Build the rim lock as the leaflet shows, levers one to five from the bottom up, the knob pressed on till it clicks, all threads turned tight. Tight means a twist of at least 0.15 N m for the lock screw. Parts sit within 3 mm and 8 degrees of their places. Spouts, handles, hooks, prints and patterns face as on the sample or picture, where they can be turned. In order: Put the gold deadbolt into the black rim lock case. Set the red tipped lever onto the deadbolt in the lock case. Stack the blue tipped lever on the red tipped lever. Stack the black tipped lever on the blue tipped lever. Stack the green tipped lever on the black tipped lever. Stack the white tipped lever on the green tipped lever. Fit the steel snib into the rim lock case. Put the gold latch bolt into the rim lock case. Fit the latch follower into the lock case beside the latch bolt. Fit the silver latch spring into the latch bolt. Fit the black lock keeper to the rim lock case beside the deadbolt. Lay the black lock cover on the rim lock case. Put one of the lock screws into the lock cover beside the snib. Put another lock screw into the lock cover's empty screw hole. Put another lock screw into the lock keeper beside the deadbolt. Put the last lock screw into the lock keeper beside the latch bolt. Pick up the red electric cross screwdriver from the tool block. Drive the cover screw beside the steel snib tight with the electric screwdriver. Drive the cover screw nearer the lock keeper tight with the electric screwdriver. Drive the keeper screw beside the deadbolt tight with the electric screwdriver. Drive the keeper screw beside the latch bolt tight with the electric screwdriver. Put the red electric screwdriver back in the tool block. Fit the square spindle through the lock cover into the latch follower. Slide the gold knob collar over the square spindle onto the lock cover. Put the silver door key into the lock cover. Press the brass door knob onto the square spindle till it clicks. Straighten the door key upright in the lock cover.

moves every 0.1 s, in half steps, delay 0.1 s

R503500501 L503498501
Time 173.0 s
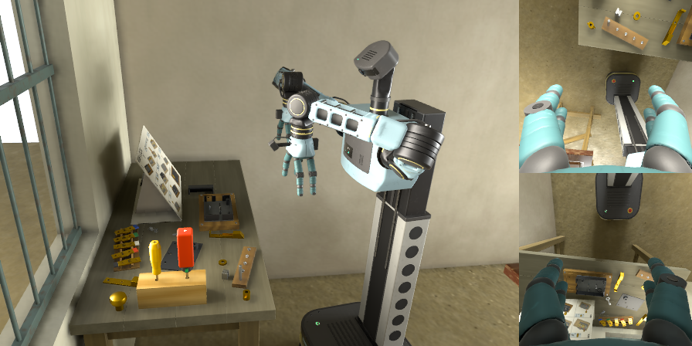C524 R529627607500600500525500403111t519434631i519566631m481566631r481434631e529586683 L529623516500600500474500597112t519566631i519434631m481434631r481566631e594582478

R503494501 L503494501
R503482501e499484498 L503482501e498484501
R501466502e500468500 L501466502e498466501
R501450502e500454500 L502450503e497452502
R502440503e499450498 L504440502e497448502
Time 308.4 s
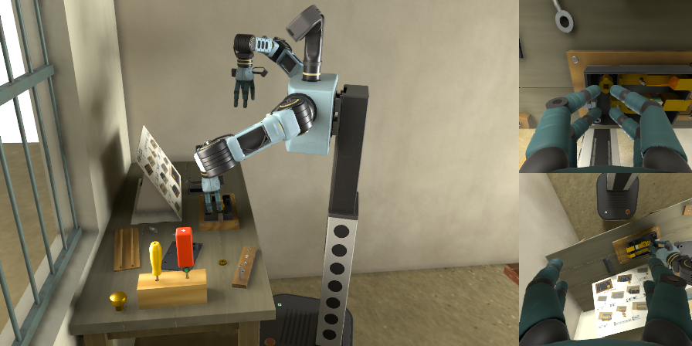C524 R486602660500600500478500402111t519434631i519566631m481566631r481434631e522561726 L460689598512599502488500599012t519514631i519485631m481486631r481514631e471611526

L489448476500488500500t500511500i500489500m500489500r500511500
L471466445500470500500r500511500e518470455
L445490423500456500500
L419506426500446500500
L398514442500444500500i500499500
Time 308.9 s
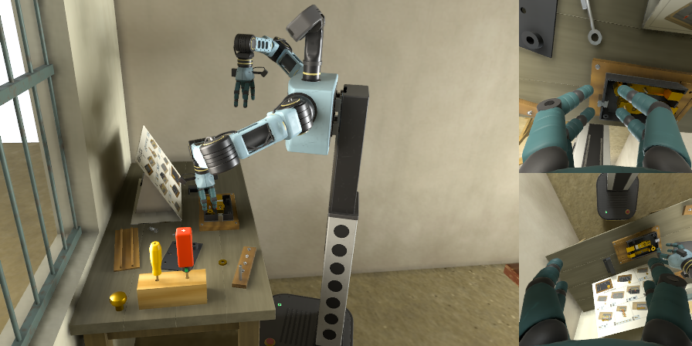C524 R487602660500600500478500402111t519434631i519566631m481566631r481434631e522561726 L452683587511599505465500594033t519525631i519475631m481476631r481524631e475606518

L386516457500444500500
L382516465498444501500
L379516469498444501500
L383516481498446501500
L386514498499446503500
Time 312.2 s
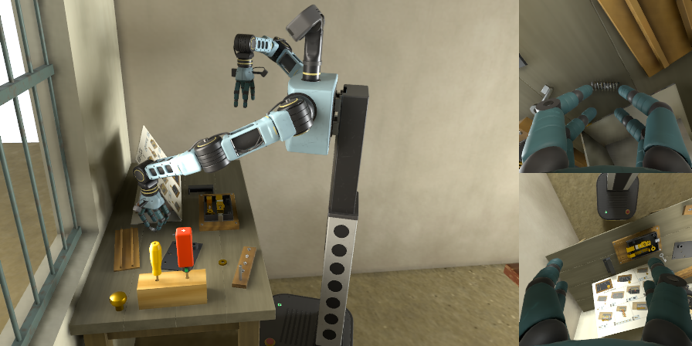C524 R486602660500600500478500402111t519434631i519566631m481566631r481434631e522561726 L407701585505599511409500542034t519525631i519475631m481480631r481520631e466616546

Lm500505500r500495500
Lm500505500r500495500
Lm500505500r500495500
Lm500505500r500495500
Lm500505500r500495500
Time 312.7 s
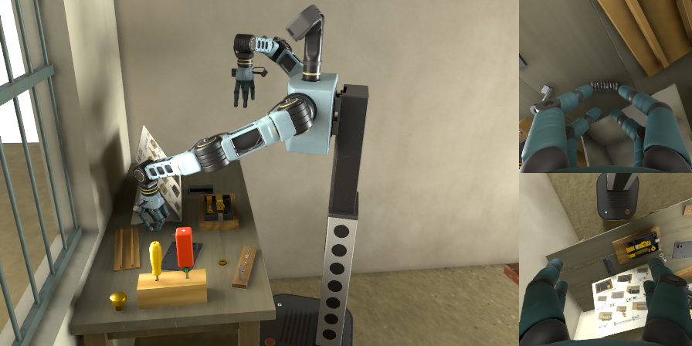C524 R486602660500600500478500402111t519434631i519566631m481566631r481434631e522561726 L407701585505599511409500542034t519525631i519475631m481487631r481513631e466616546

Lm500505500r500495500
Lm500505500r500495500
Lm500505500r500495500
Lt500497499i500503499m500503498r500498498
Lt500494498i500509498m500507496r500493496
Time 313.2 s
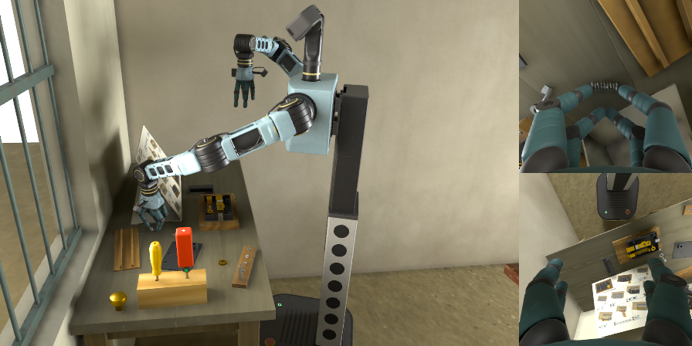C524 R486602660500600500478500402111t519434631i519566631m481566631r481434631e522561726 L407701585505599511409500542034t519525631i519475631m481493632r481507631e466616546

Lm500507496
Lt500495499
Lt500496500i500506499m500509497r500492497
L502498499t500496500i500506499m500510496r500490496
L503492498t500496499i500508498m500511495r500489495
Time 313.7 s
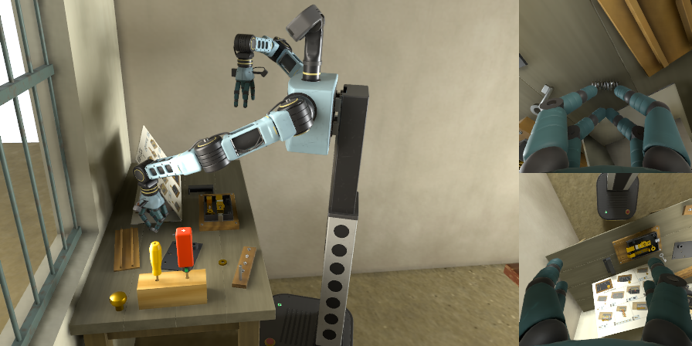C524 R487602660500600500478500402111t519434631i519566631m481566631r481434631e522561726 L407701585505599511409500542022t519519630i519481630m481495631r481506630e466616546

L503482498t500495498m500512494r500488494
L511462495500504500500
L523448487500508500500
L552448473500518500500
L584458457500528500500
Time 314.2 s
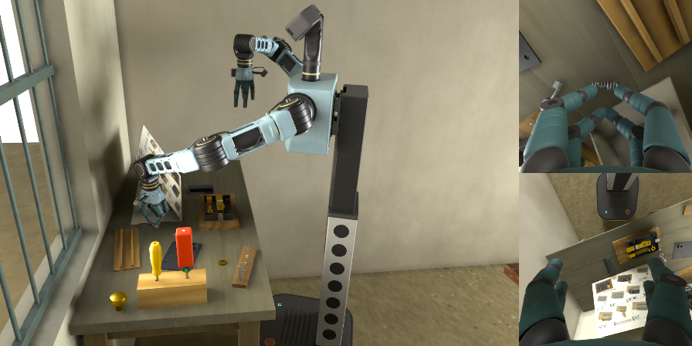C524 R486602660500600500478500402111t519434631i519566631m481566631r481434631e522561726 L410693583505599510411500546022t519519630i519481630m481495631r481506630e467612536

L607468447500536500500
L617470445502542499500
L621470459501546497500e548466412
L621472484501550497500
L605476532499552498500
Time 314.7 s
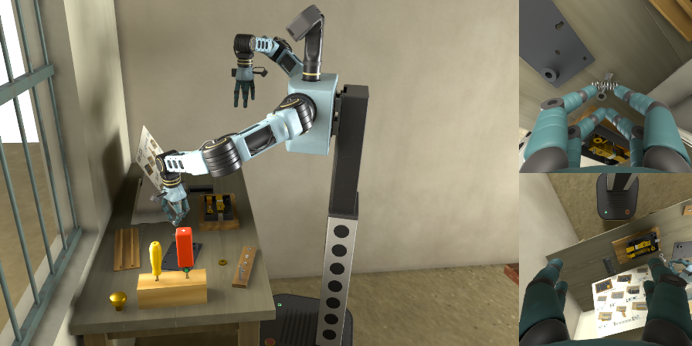C524 R487602660500600500478500402111t519434631i519566631m481566631r481434631e522561726 L435686574507599509430499572022t519519630i519481630m481495631r481506630e477605514

L583482577499550498500
L564488609499548498500
L553490621499544498500
L547490624501542497500
L546490623502542499500
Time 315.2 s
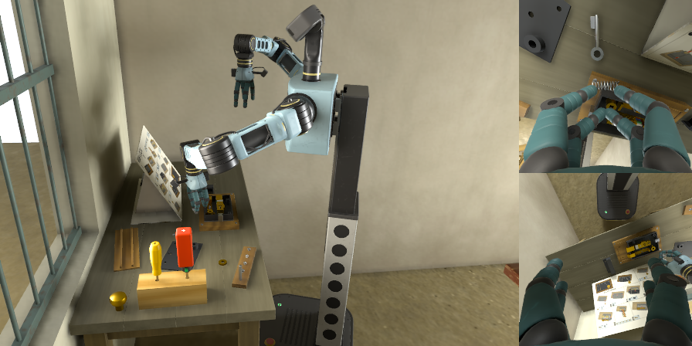C524 R486602660500600500478500402111t519434631i519566631m481566631r481434631e522561726 L449684596510599504461500592022t519519630i519481630m481495631r481506630e471608525

L544492619502540499500
L542494611501536502500
L532506586500528500500
L523518557501520502500
L511524528
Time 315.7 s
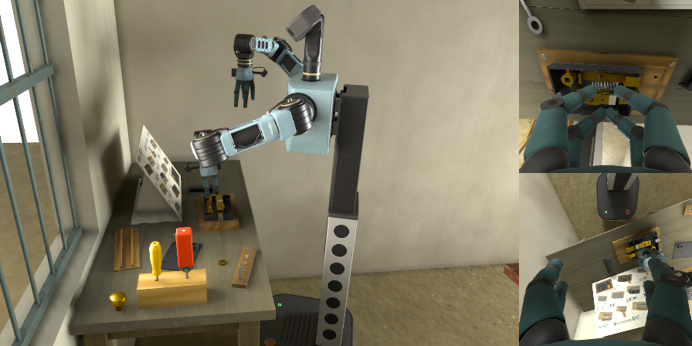C524 R486602660500600500478500402111t519434631i519566631m481566631r481434631e522561726 L457684618511599501485501599022t519519630i519481630m481495631r481506630e465612544

L505522508
L503514501
hold
hold
hold
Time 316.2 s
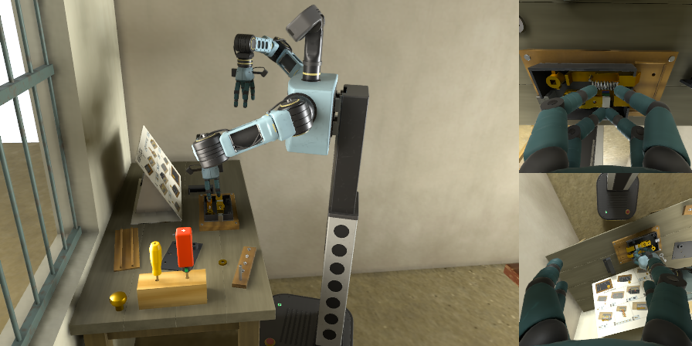C524 R486602660500600500478500402111t519434631i519566631m481566631r481434631e522561726 L458687619511599502487500599022t519519630i519481630m481495631r481506630e465613545

hold
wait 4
L502504496501500497500
L501510494
L501516494
L501520497
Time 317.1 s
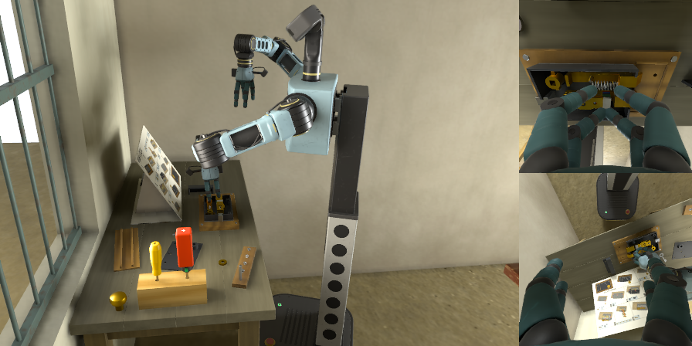C524 R486602660500600500478500402111t519434631i519566631m481566631r481434631e522561726 L458689619512599502487500599022t519519630i519481630m481495631r481506630e465614545

L502520499
L502518499
hold
hold
L503500501
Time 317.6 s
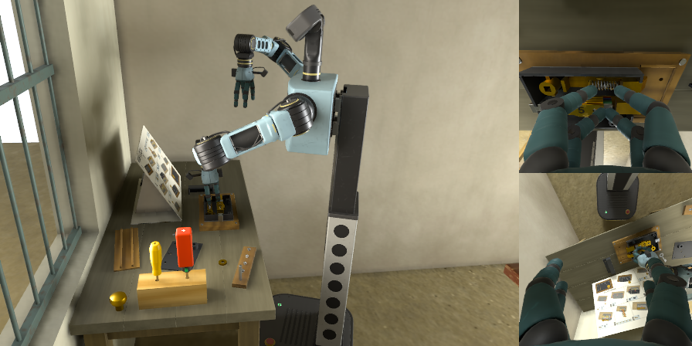C524 R486602660500600500478500402111t519434631i519566631m481566631r481434631e522561726 L458692619512599502487500599022t519519630i519481630m481495631r481506630e466615546

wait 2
L502500499
R502500499t500506500i500494500m500494500r500506500 Lm500511494r500489495
R497508499t500512500i500488500m500488500r500512500 Lt500498500i500506498m500504497r500495497
R492518498500498500500t500511500i500489500m500489500r500511500 Lt500501501i500500499m500492500r500507500
R481536500500496500500t500511500i500489500m500489500r500511500 Lt500504501i500496501m500483501r500516501
R471554500500492500500t500511500i500489500m500489500r500511500 Li500495501m500484501r500516501
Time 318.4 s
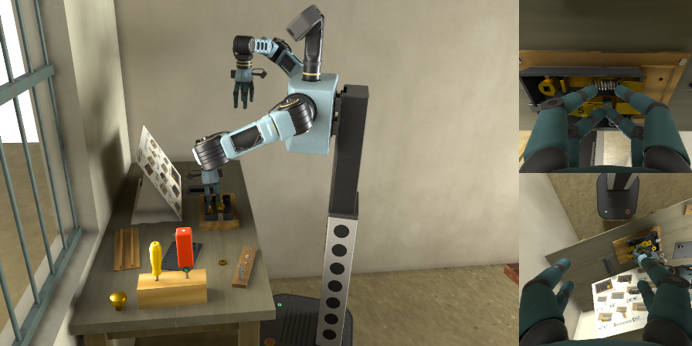C524 R485605660500600500479500402090t519447631i519553632m481553632r481447632e521563726 L458692619512599502487500599023t519520630i519481630m481489630r481512630e466615546

R458576501500490500500t500511500i500489500m500489500r500511500 Lt500503501m500485501
R448594501501488502500t500511500i500490500m500490500r500510500 Lm500489500
R442604502501488502500t500511500i500490500m500490500r500510500e467538493 Lt500502501m500492500
R441610500499488503500t500511500i500489500m500489500r500511500e466538489 Lt500503500m500495500
R439612502499486503500t500512499i500489499m500489499r500511499 L502492499m500501500
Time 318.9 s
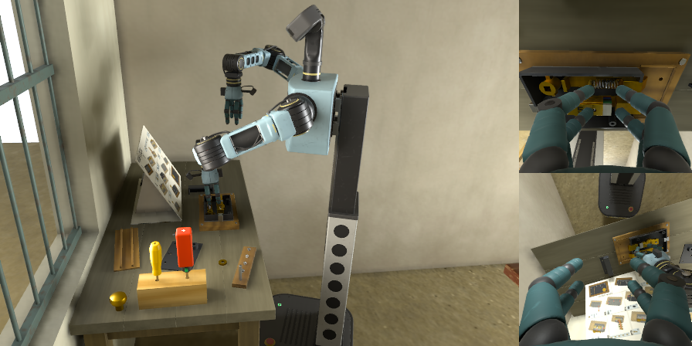C524 R473626660501600500487500401056t519465632i519538632m481538632r481462632e514571725 L458692619512599502487500599028t519522631i519477631m481473631r481523631e466615546

R440612503499486503500t500512499i500489499m500489499r500511499 L502480499t500503501m500504500
R440612503499486503500t500505500i500488500m500488500r500512500 L501458497500502500500
R440612503499486503500t500504500i500495500m500495500r500505500 L500446488500508500500t500500501
R439612502499486503500t500503500i500495500m500495500r500505500e463544472 L492458458501528502500t500499499
R439612502501486502500t500504499i500494498m500494498r500506498 L482482425499550503500
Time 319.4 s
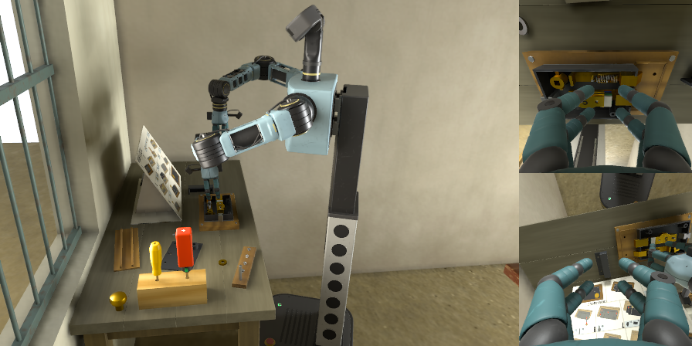C524 R459651661501600500498500400033t519476631i519525631m481525631r481475631e505582720 L457684616512599502493499600031t519524632i519477631m481477631r481523631e465611542

R438610500502488503500t500515495i500477492m500477492r500523492 L476504401501566504500e511472433
R438610500499488503500t500505499i500492498m500492498r500508498 L475514392501572504500
R437608503499488503500t500512496i500482493m500482493r500518493 L474518390501574504500
R441606505499486503500t500492503i500510504m500510504r500490504 L474518390501576504500
R450594504501488504500 L474520390501576504500
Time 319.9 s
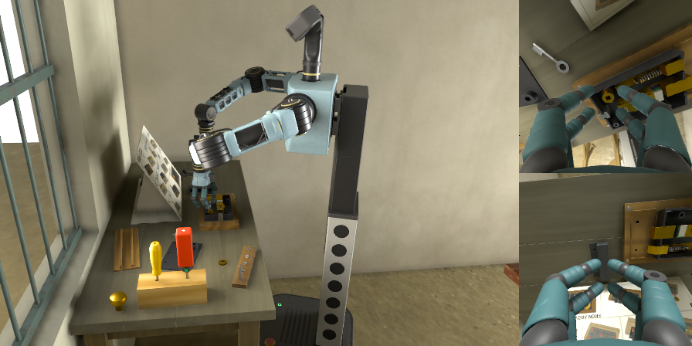C524 R445676662502600500508500400005t519488628i519509626m481509626r481491626e497594710 L451687593507600497545499589030t519524631i519477631m481477631r481523631e470606526

R462578501501492504500 L474518390502574503500
R477556501 L475518392502574503500
R488538500499498503500 L475518392502576503500
R498520501 L474518390502576503500
Ri500501500m500501500r500499500 L472518392504576502500
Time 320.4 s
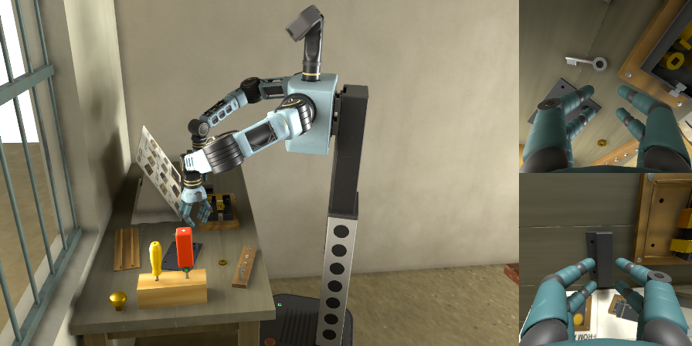C524 R439688662500600500512500401026t519478631i519521631m481521631r481479631e495602704 L444691568503600497587499549030t519524631i519477631m481477631r481523631e479603511

L473518393504574502500
L477518398504572502500
L480514410504562502500
L482512425504552502500
L488508448501538502500
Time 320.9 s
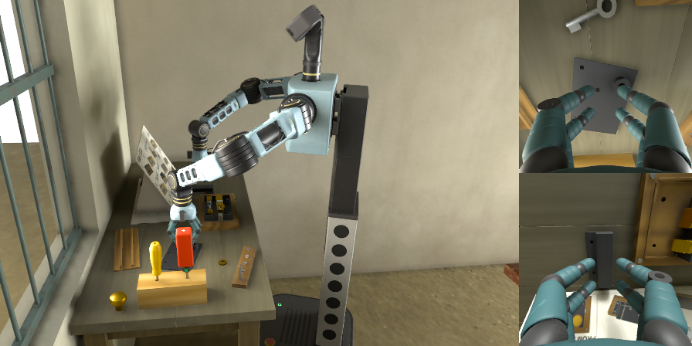C524 R439689662500600500512500401027t519478631i519522631m481522631r481478631e495602704 L439695547501600500600499500030t519524631i519477631m481477631r481523631e488600503

L493504467500524500500
L497500485500512500500
hold
hold
hold
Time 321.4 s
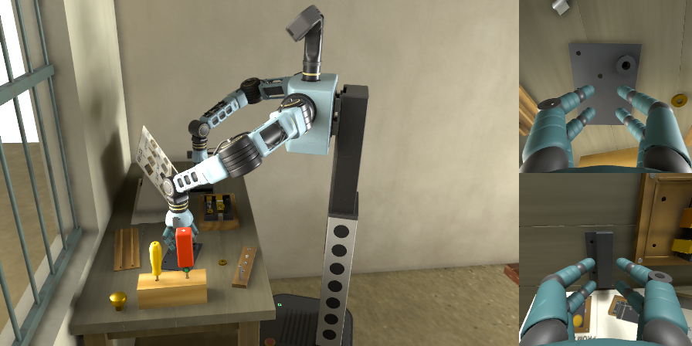C524 R439689662500600500512500401027t519478631i519522631m481522631r481478631e495602704 L438696542501600500599499489030t519524631i519477631m481477631r481523631e489600502

hold
hold
hold
R504498502 L502498503
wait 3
R503506501
R501516502e496504491
R502532503
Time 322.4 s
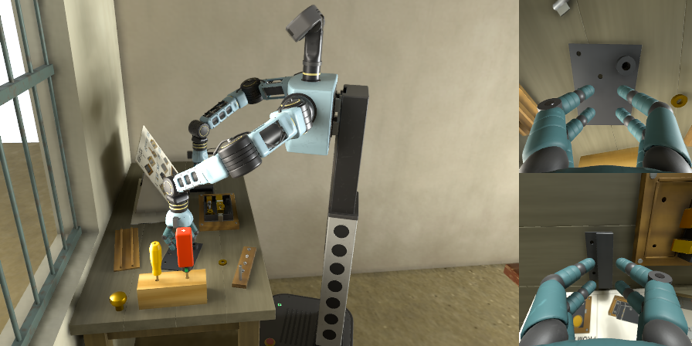C524 R439690662500600500512500401027t519478631i519522631m481522631r481478631e495602704 L438696543501600500599499489030t519524631i519477631m481477631r481523631e489600502

R501542504
R501540502
R501530502
R501516502
hold
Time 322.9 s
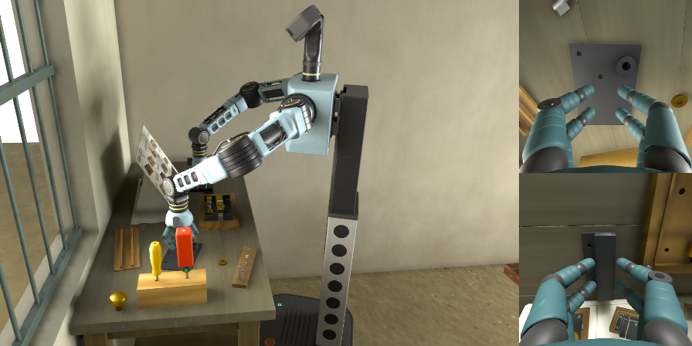C524 R439697662500600500512500401027t519478631i519522631m481522631r481478631e495606702 L438696543501600500599499489030t519524631i519477631m481477631r481523631e489600502

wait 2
Rt500505500i500495500m500495500r500505500
hold
Rt500501500i500499500m500499500r500505500
Rt500507497i500489496m500489496r500510496
Rt500514494i500478491m500478491r500520491
Rt500519492i500470486m500470486r500528486
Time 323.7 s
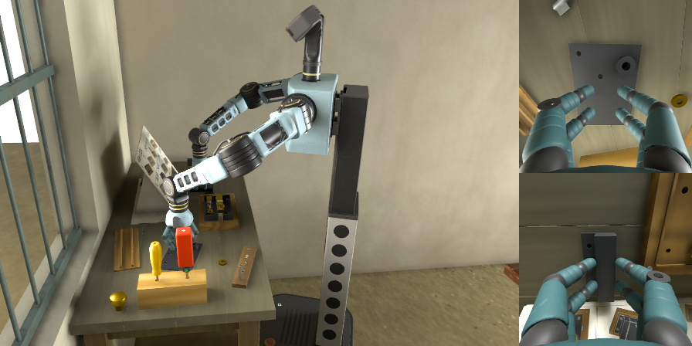C524 R439697662500600500512500401022t519481631i519520631m481520631r481481631e495606701 L438696543501600500599499489030t519524631i519477631m481477631r481523631e489600502

hold
Rt500512496i500480491m500480491r500520491
Rt500513495i500479490m500479490r500521490
Rt500514494i500478489m500478489r500522489
Rr500523489
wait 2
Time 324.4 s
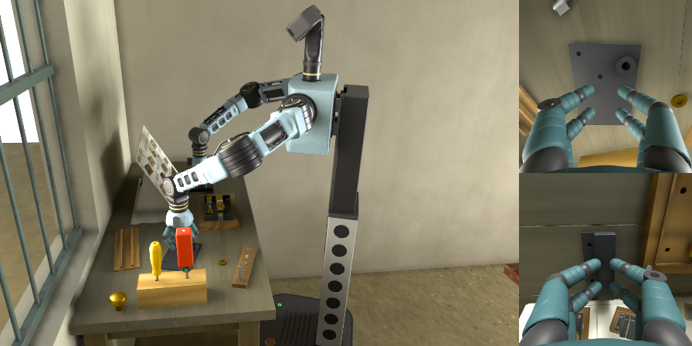C524 R439697662500600500512500401010t519486629i519513629m481513629r481487629e494606702 L438696543501600500599500489030t519524631i519477631m481477631r481523631e489600502

R504502499
R503498501
R503492501
R503486501
R504478502
R504472499
R512464490
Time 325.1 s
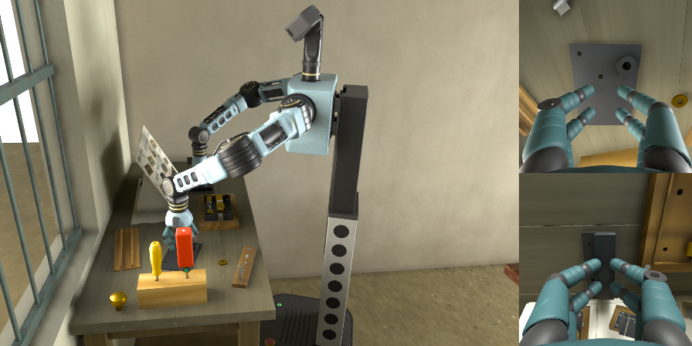C524 R439695662500600500512500401010t519487629i519513629m481514629r481487630e495605703 L437696542501600500599499489030t519524631i519477631m481477631r481523631e489600502

R522458476
R540456455500498500500e495468503
R554456436e494472499
R565458420e493476493
R570458414e491482487
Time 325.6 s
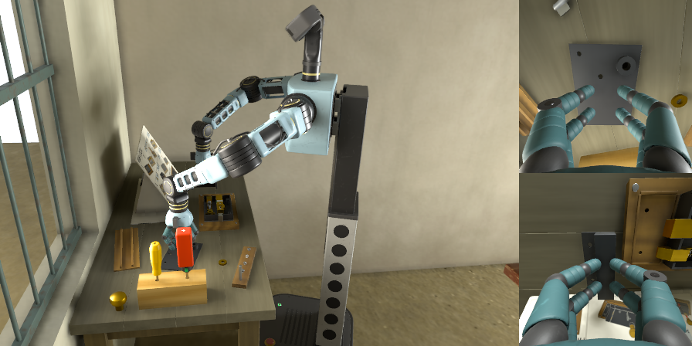C524 R446686653500600500513500401010t519487629i519513629m481514629r481487630e494599704 L438696543501600500599499489030t519524631i519477631m481477631r481523631e489600502

R568460418e487480480
R562466426
R545488449
R529508467
R515520486500500500500
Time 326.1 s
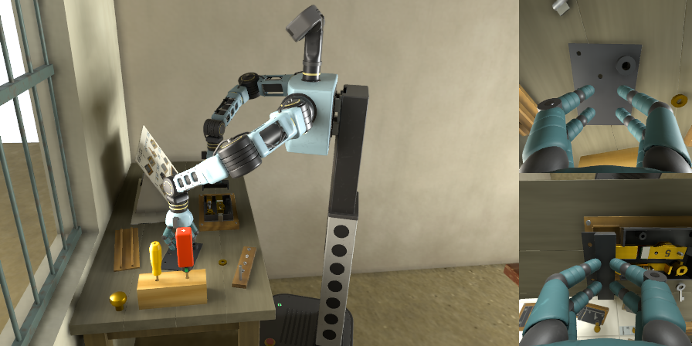C524 R459680637500600500513500401010t519487629i519513629m481514629r481487630e492597700 L438696542501600500599499489030t519524631i519477631m481477631r481523631e489600502

R507518496
hold
R504502502
hold
hold
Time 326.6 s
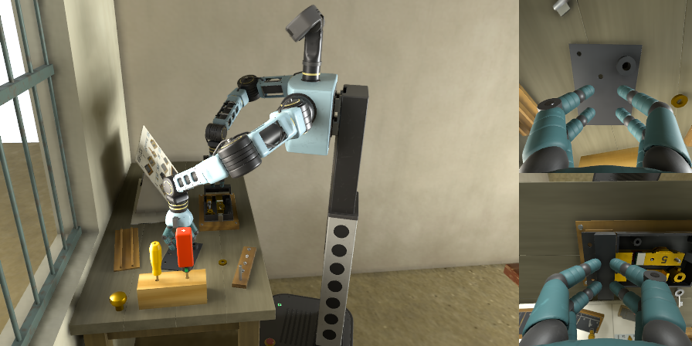C524 R460683636500600500513500401010t519487629i519513629m481514629r481487630e492598699 L438696543501600500599499489030t519524631i519477631m481477631r481523631e489600502

hold
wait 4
R501502502496500498500
R499508503492500495500
R498516504488500493500
R498518504488500493500
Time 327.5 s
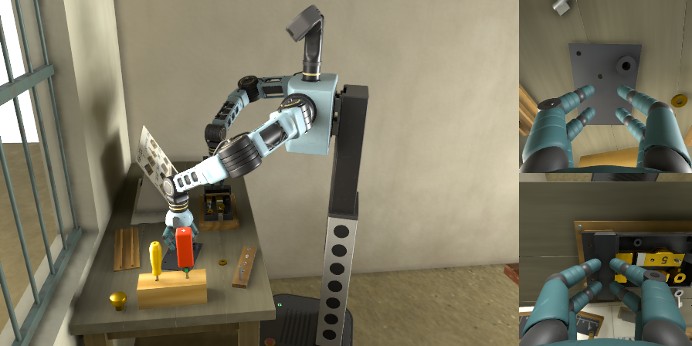C524 R459685636502600496513496401010t519487629i519513629m481514629r481487630e492600700 L438696542501600500599499489030t519524631i519477631m481477631r481523631e489600502

R499520503
R499516503496500498500
R501512502
R499506503
R499502503501500502500
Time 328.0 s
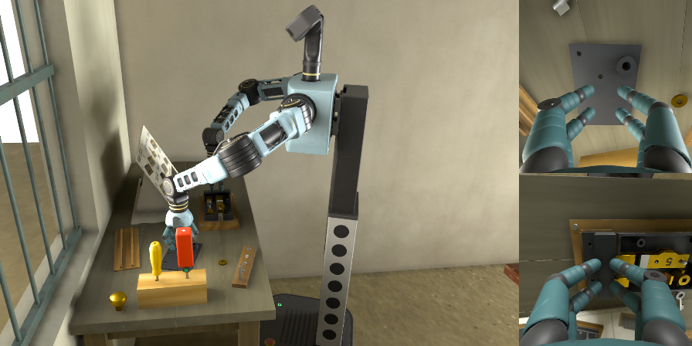C524 R459689636505600493513492401010t519487629i519513629m481514629r481487630e493603700 L438696542501600500599499489030t519524631i519477631m481477631r481523631e489600502

R499500503504500502500
R503500501508500505500
R503502498509500506500
R505502497509500506500
R506502498508500505500
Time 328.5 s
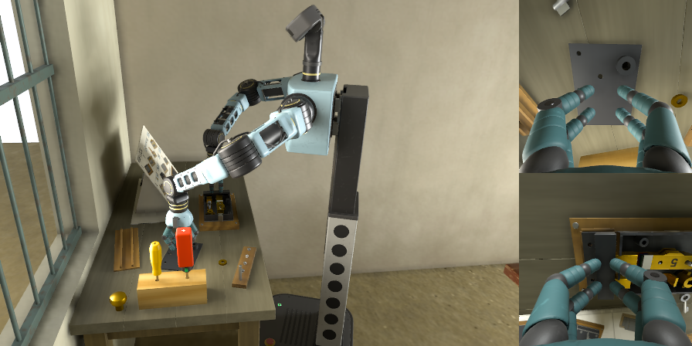C524 R458690636502600498513498401010t519487629i519513629m481514629r481487630e492603698 L438696542501600500599499489030t519524631i519477631m481477631r481523631e489600502

R506500498506500506500
R506500498505500504500
hold
hold
hold
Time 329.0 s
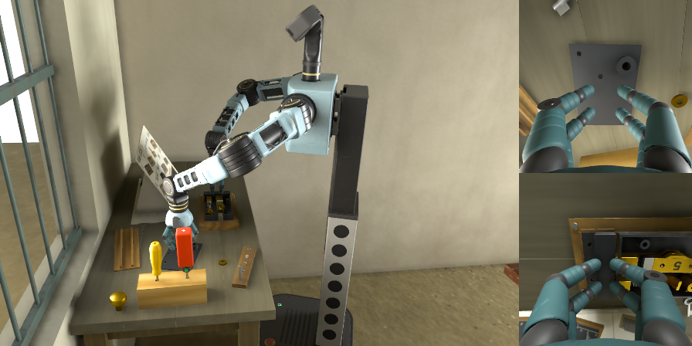C524 R459691636499600501513501401010t519487629i519513629m481514629r481487630e491602696 L438696543501600500599499489030t519524631i519477631m481477631r481523631e489600502

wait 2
Rt500512495i500480490m500480490r500520489 L503506501t500513500i500487500m500487500r500513500
Rt500504498i500490496m500490496r500510495 L503514501t500524500i500475500m500475500r500525500
Rt500495502i500503501m500503501r500496501 L503520501498502501500t500531500i500468500m500468500r500532500
Rt500492502i500508502m500508502r500491501 L502518503t500522500
Rt500491502i500510502m500510502r500490502 L502512503
